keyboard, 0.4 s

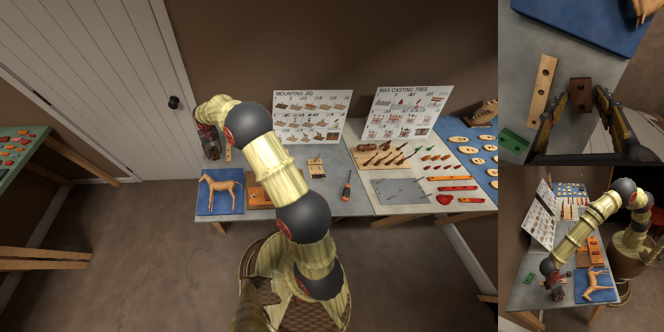R -198 775 562, 0 100 0, -90 0 -43, 60. Base. Head 0 58. Camera 801, 0 85 52, 100 0 0

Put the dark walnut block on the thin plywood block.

> x26
